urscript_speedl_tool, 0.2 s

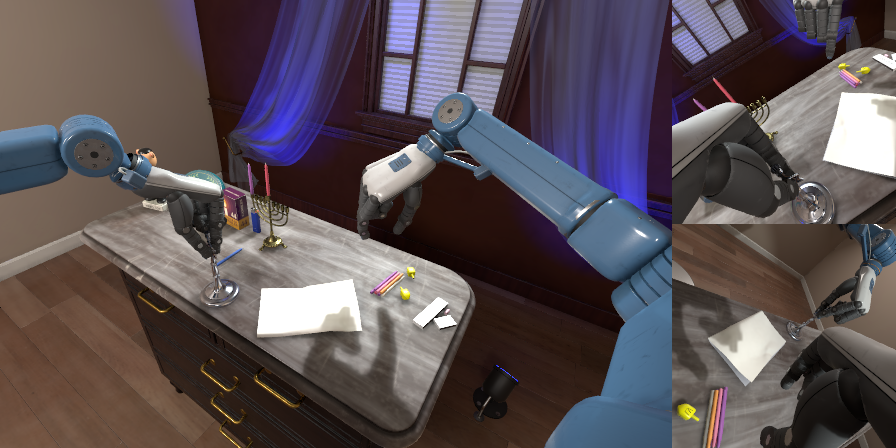R 118 424 639, -6 98 17, -95 0 -31, 37, tips 21 26 177, 22 107 178, 9 62 106, -14 57 94, -30 55 85. L -251 433 570, 13 99 -11, -63 0 -78, 0, tips 22 -56 176, 24 -74 179, 9 -61 104, -14 -57 93, -30 -56 84. Camera 567, 2 54 84, 100 -3 0

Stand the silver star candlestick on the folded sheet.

speedl(in_tool([0.000, 0.000, 0.000, 0.00, 0.00, 0.00]), a=5) # right
rq_move(185) # right
set_thumb([0.000, 0.000, 0.000]) # right
set_index([0.000, 0.000, 0.000]) # right
set_middle([0.000, 0.000, 0.000]) # right
set_ring([0.000, 0.000, 0.000]) # right
set_little([0.000, 0.000, 0.000]) # right
speedl(in_tool([0.000, 0.000, 0.000, 0.00, 0.00, 0.00]), a=5) # left
rq_move(254) # left
set_thumb([0.004, -0.040, -0.017]) # left
set_index([0.007, 0.041, -0.018]) # left
set_middle([-0.001, 0.000, -0.016]) # left
set_ring([0.000, 0.000, -0.007]) # left
set_little([0.000, -0.003, -0.008]) # left
